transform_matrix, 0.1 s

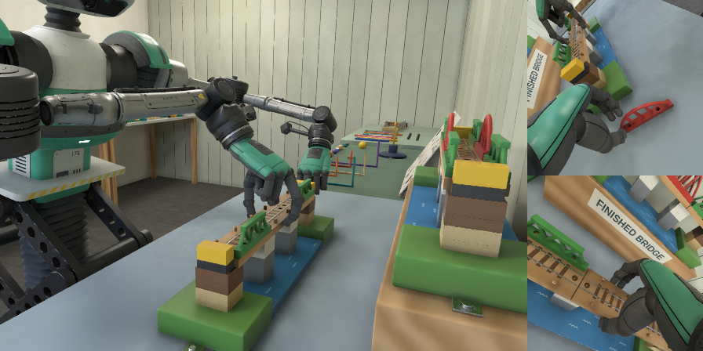R 527 -1 107, 2 -1 -100, 100 -2 2, 57, tips 15 10 125, 24 81 125, 6 82 126, -10 43 56, -22 42 51. L 501 302 45, 0 0 -100, -5 100 0, 20, tips 15 -30 124, 24 -65 125, 6 -65 125, -10 -40 66, -21 -39 60. Base. Camera 770 -601 331, -38 89 -23, 92 40 2
right matrix: 0.019 1.000 0.015 0.527 1.000 -0.019 -0.009 -0.001 -0.009 0.015 -1.000 0.107; gripper: 0.057; thumb: 0.015 0.010 0.125; index: 0.024 0.081 0.125; middle: 0.006 0.082 0.126; ring: -0.010 0.043 0.056; little: -0.022 0.042 0.051
left matrix: -0.999 -0.053 0.003 0.501 -0.053 0.999 0.001 0.302 -0.003 0.001 -1.000 0.045; gripper: 0.020; thumb: 0.015 -0.030 0.124; index: 0.024 -0.065 0.125; middle: 0.006 -0.065 0.125; ring: -0.010 -0.040 0.066; little: -0.021 -0.039 0.060
base: 0.000 0.000 0.000

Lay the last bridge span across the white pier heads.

right matrix: 0.020 1.000 0.016 0.527 1.000 -0.019 -0.009 -0.001 -0.009 0.016 -1.000 0.107; gripper: 0.061; thumb: 0.015 0.008 0.125; index: 0.024 0.084 0.125; middle: 0.006 0.085 0.125
left matrix: -0.999 -0.053 0.005 0.501 -0.053 0.999 0.002 0.302 -0.006 0.001 -1.000 0.022; gripper: 0.016; thumb: 0.015 -0.034 0.123; index: 0.024 -0.063 0.125; middle: 0.006 -0.063 0.125; ring: -0.010 -0.040 0.065; little: -0.021 -0.039 0.059
